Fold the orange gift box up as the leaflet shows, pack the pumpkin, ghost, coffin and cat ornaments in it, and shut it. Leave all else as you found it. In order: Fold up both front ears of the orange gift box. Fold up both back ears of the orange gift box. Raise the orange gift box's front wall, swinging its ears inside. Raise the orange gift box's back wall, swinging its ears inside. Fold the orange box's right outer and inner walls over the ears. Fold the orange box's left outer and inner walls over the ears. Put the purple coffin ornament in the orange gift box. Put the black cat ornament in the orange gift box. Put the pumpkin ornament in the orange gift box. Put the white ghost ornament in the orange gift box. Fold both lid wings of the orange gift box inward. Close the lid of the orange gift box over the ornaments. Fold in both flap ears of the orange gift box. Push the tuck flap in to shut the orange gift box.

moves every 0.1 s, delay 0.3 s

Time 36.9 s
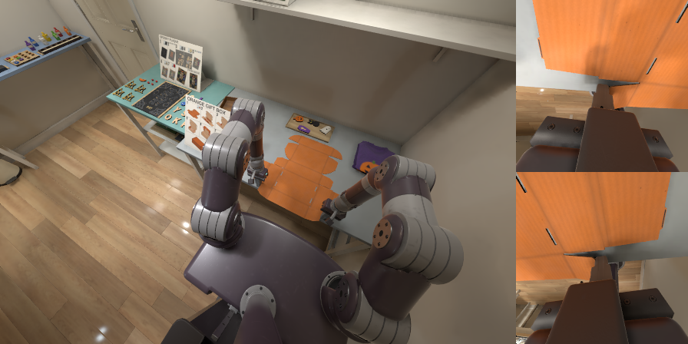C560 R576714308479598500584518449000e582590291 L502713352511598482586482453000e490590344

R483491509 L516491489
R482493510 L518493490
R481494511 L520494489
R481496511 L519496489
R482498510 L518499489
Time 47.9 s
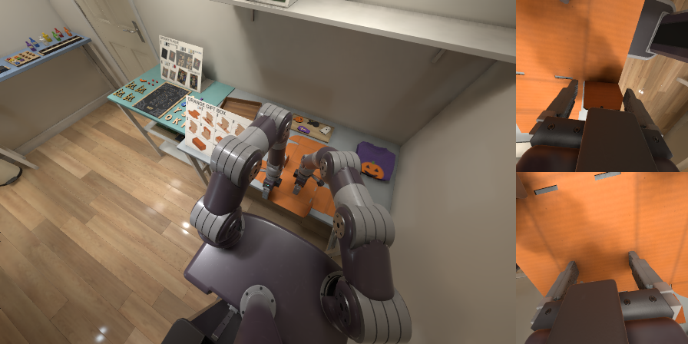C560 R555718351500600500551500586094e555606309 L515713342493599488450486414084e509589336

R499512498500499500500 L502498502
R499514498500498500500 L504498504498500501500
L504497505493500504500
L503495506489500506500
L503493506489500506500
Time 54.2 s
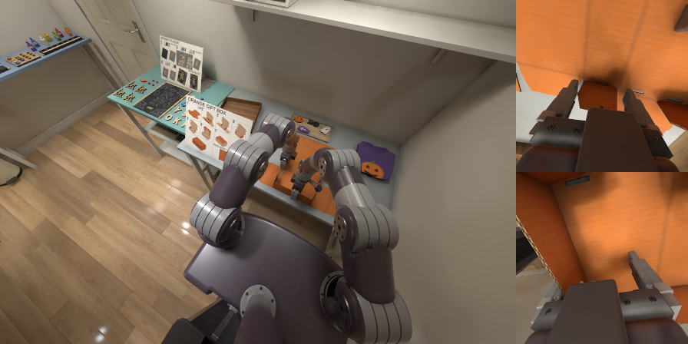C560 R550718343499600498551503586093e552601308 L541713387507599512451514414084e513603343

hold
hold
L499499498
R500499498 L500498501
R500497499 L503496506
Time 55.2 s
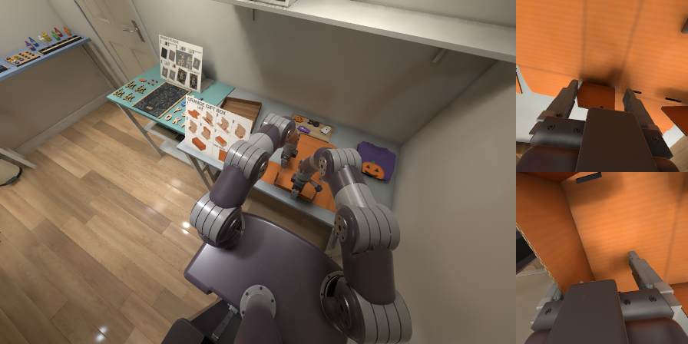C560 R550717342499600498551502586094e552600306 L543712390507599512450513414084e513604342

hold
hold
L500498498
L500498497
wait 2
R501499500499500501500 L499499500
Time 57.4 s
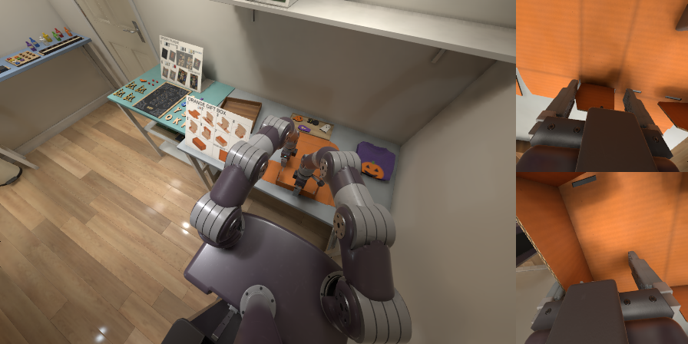C560 R553718349497600496547505588091e555605310 L543713393506599513455514412085e513607345

L497495497514499494500
L497495496513500494500
L498494492507500496500
L497492489501500499500
L494490488493500504500
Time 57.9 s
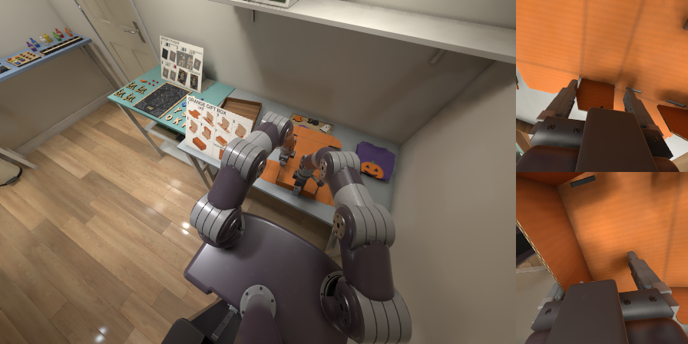C560 R553718349498600498547503588091e555605310 L541710393515593532460535415085e511600342

L492490486485500507500
L492490483481500509500
L493491481479500509500
R501501502500500500500 L501503504502500499500
L504510512
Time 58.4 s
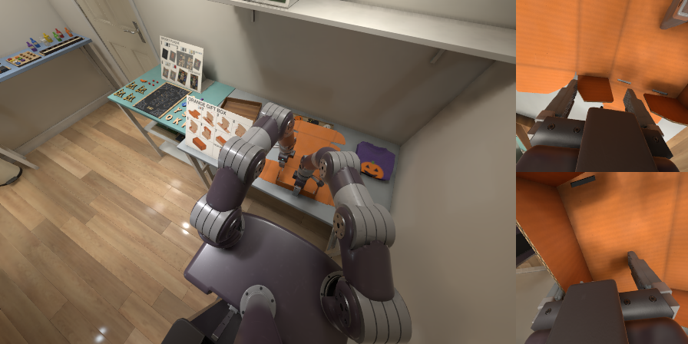C560 R553718349498600498547503588091e555605310 L538703387509597521459523412086e512591342

R500501501498500501497
hold
hold
hold
R500498497498500501500 L502496504
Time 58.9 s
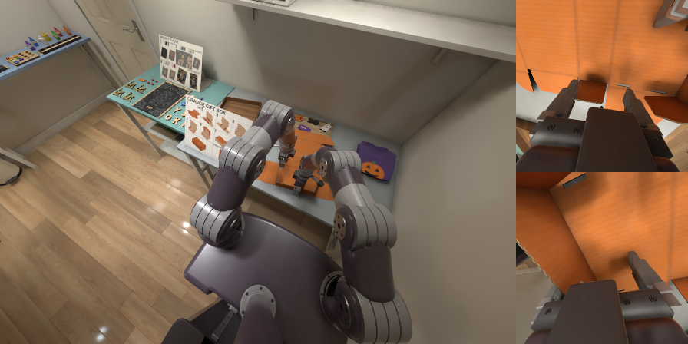C560 R553718348499600499547501588092e554604307 L538704386510597522459524412084e511591340

R500496498 L504494509
L503496507
L502498502
R500500499500500500503
hold
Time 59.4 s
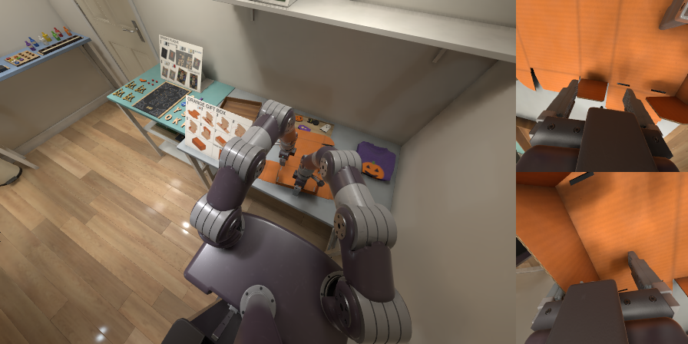C560 R553717348499600498547503588091e554603308 L539702389510597522459524412084e511591340

hold
hold
R503499504498496501500 L499504504499498500500
R505499509497492502500 L499508510499497500500
R507500512496490502500 L500510512499496500500
R506500511496490502500 L500510512498496501500
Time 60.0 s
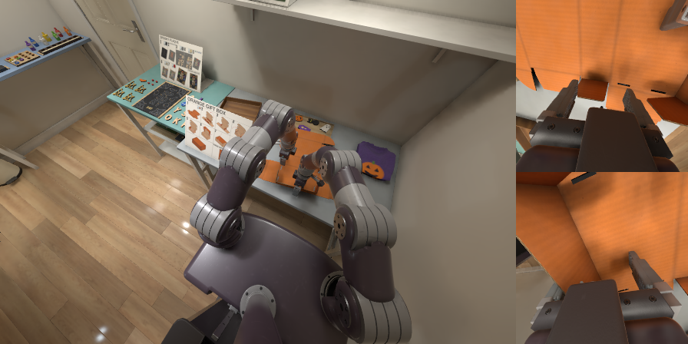C560 R553717348499600497546503589094e554604308 L539702389510597522459524412084e511592341

R504500506 L498515510498496501500
R501501502499498501500 L497519509499495500500
R500506499 L497514504
R500512499 L499504501500499500500
R500512497
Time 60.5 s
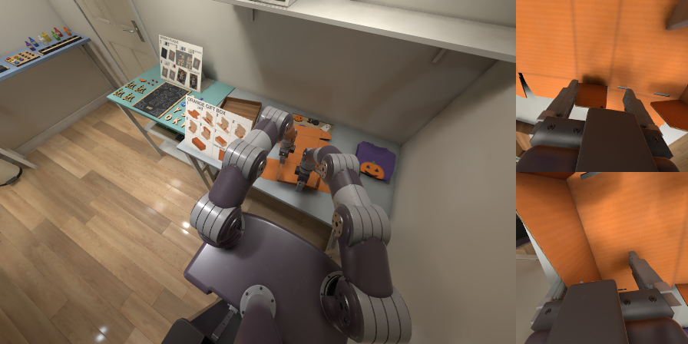C560 R556717353497600492533509594094e556610309 L539710395507598519466520408084e511603345

R500512497
hold
hold
hold
hold
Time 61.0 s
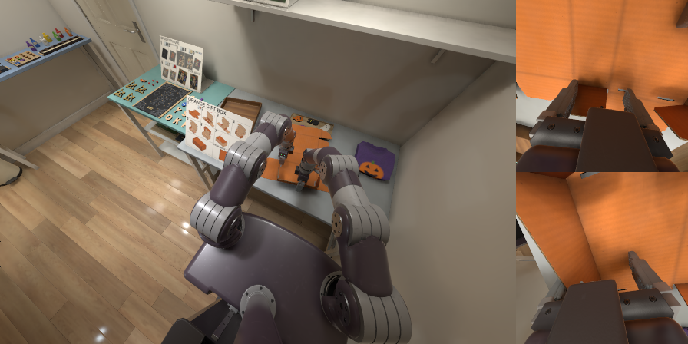C560 R556717356498600495533506594092e557611311 L539712398507598519468520408084e511605347

L501501502
L501501503
hold
hold
R500516497 L497499506503496499500
R500521497 L494498511506493499500
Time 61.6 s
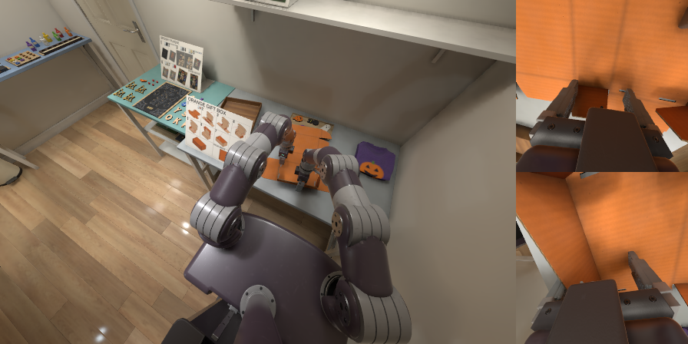C560 R556717355498600495533506594092e557610311 L539712398507598519468520408084e511605347

R500522496 L494498508511494498500
R501502503500500500500 L502502502499501500500
L505504500493503501500
R501502504497500501497
hold
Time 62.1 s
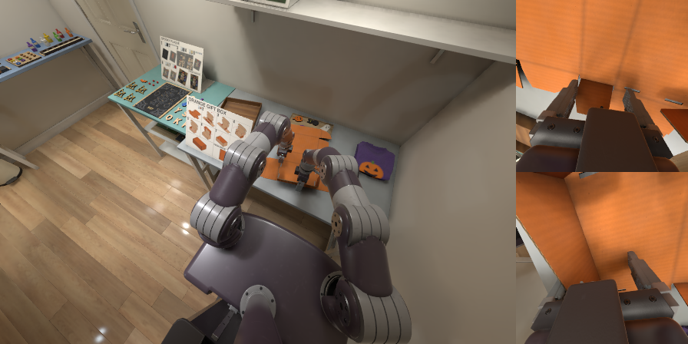C560 R557718357499600498533503594093e557610312 L537711401507595529475530408084e511604348

hold
hold
R499499495 L502496504
R499497496 L503494509
L502496507
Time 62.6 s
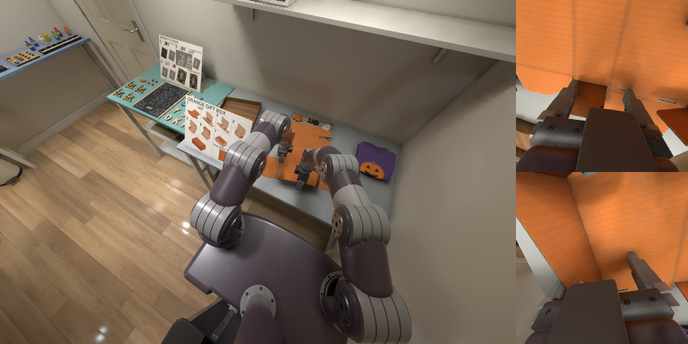C560 R556718356499600498533503594092e556610309 L537712399507597523472524407084e510604346

R500498498499500501503
hold
hold
R500500498500500500500
L500499499
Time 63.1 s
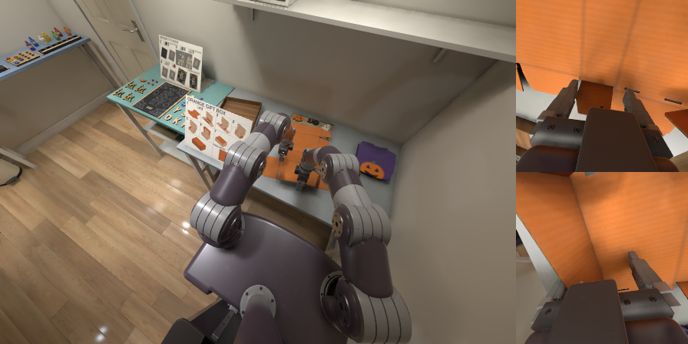C560 R556717355498600496533504594094e556609309 L538710402507597522472523407084e510605346

hold
hold
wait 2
L500498497
R501500498
hold
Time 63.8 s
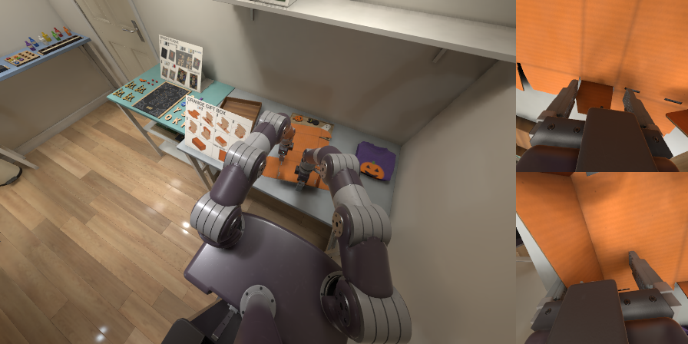C560 R556717355498600496533504594094e556609309 L538710402507597523472524407084e510605346

L500499498
hold
R500499499
R504499509498497501500 L500501503499499500500
R508500522496493501500 L500504509498497501500
R507500520496494501500 L500504509
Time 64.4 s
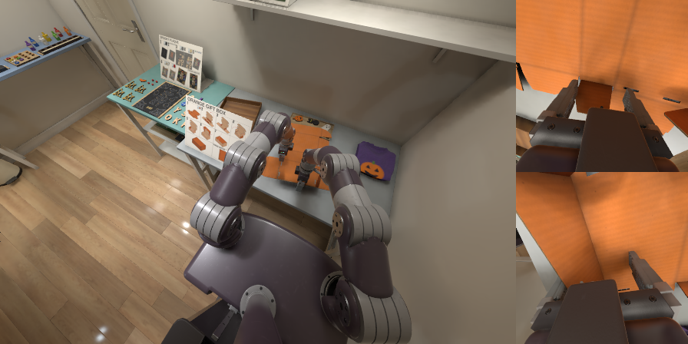C560 R556717355498600496533504594094e556609309 L538710401507597523472524407084e510604346

R504500509 L500502504
R501506501
R500512497
R500513496
R500513496
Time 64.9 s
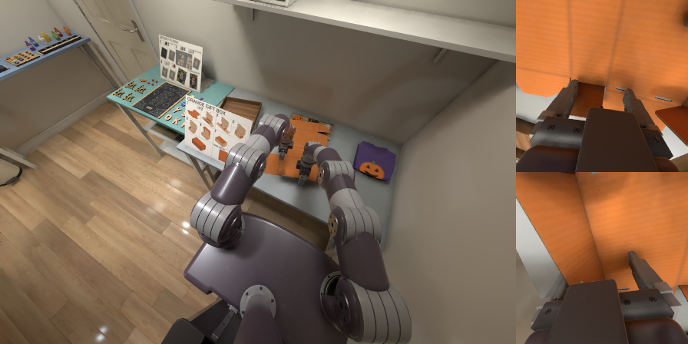C560 R559717363497600492526508596093e558620310 L538712405505598521475522406084e510609347

hold
hold
hold
hold
hold
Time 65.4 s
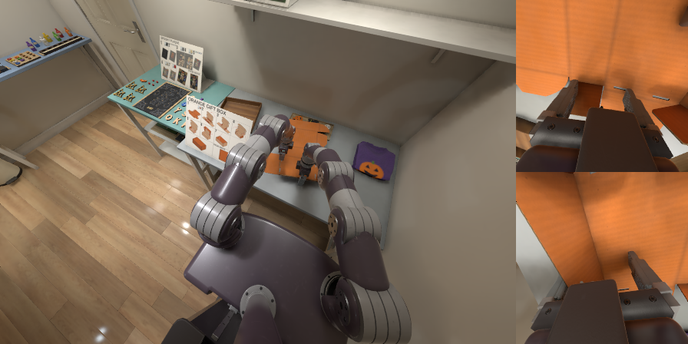C560 R559718365498600496526505596092e558620312 L538711406505598521475522406084e510610349

L501502503
L501502504
hold
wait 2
R500511495496497501500 L501492502
R500511495496495501486 L501483502
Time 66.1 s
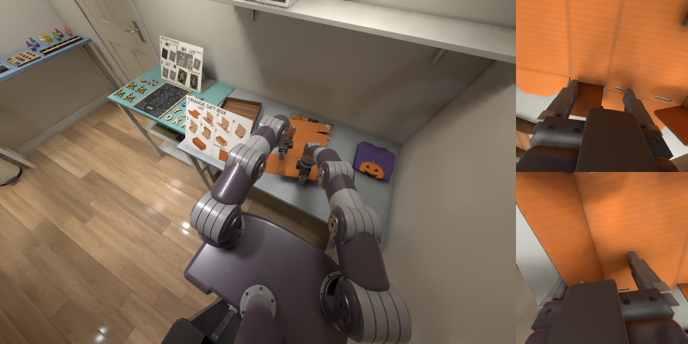C560 R559718365498600496526505596092e558620312 L538712406505598521475522406084e510610349

R500511496 L501478501
R499511496495498501487 L500479500
R499511498 L499478501
R499511496496499501488 L498478502
R499511495 L498480505
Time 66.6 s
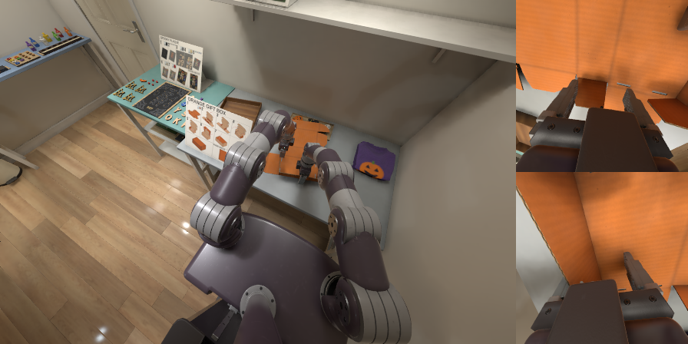C560 R560718365499600496523504597066e558621311 L538704406506598521475522406084e510603348

L497482507
L498489505
L500495502
hold
hold
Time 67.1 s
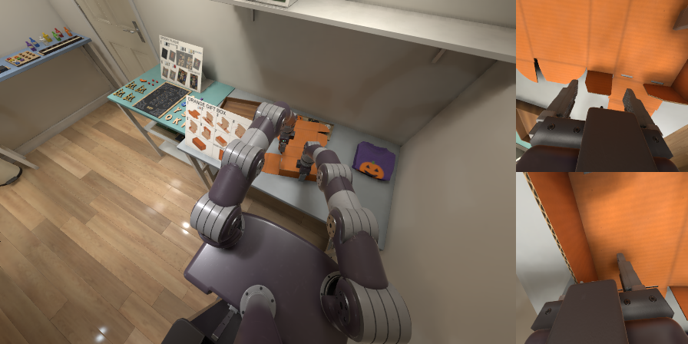C560 R560718366499600495523505597054e558623311 L537694408505598521475522406084e508597348

hold
hold
L500499498
hold
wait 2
R498509491497499501486
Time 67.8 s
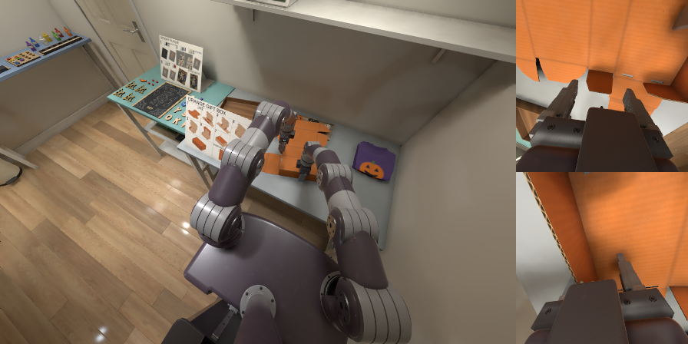C560 R560718366499600495522505597054e558623311 L537694408505598521475522406084e508596347

R498507489498499501464e500493502 Le500499500
R497505486499499501500
R497503486499500500465
R498499487499500500500
R499497490
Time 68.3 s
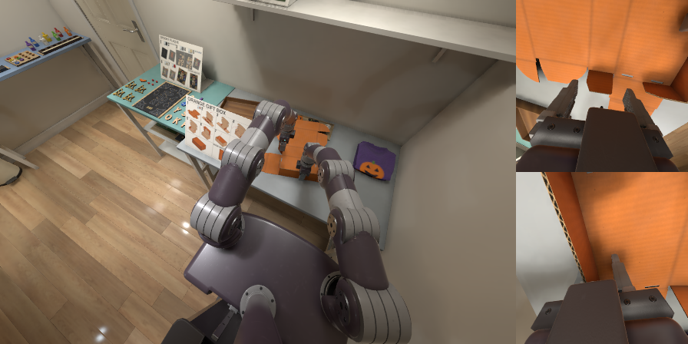C560 R559717364499600498522502598022e558616311 L537693408505598521475522406084e508595347

R499496493499500500500
R499497495 L499499496499500500503
R500498494499501500500 L496499490497500500500
R500498491500502500500 L494499482495501501500
R499498485500503500500 L494499476494502502500
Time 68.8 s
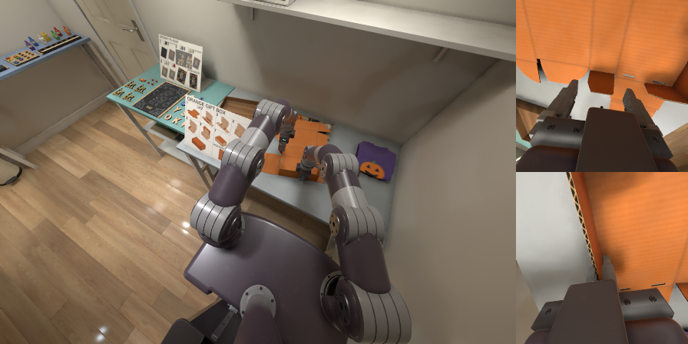C560 R558716360499600499522501598006e557610310 L537693407505598520475521406087e508595346

R499499480499504500500 L495499472494503502504
R499499475499506500500 L495500467493504502500
R499499471499507500500 L496500464493505502500
R498499469499507500500 L497501462493506502500
R498499467499507500500 L497502462494507502503
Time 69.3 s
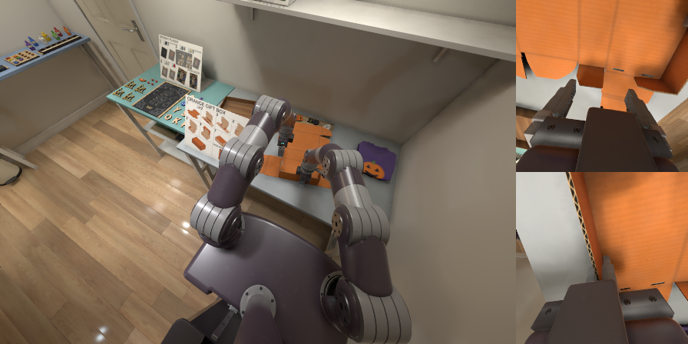C560 R558716351499600499530501595006e557604309 L534694393503600509469509405091e507589344

R498499467499508500500 L498507462495507502500
R498499468499508500500 L500511464496507501500
R499499471499507501500 L502514468498507501500
R499499474499506500500 L502516472499506501500
R499500480499505500500 L502517477500505500500
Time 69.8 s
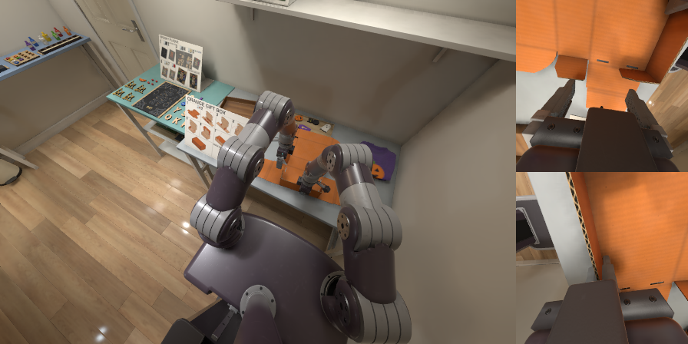C560 R557716336500600499542501591006e556595307 L532697375501600500458501409094e510584340

R499501485499503500500 L501517481
R499501490499502500500 L498519483499502500500
R499501495 L497522485
L499518489
hold
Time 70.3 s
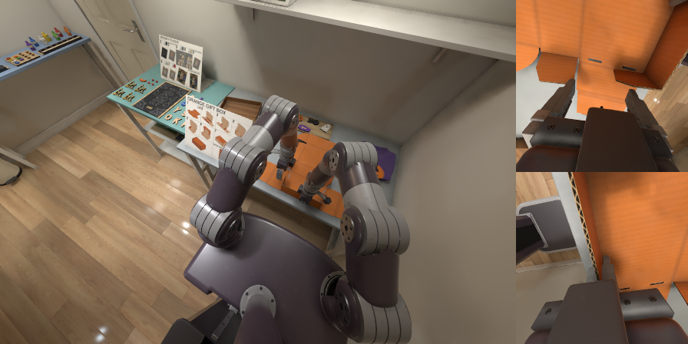C560 R557716327500600499551501586007e557592306 L533704366502600503452503412094e514586338

R500499499 L500499499
hold
hold
hold
L500499499
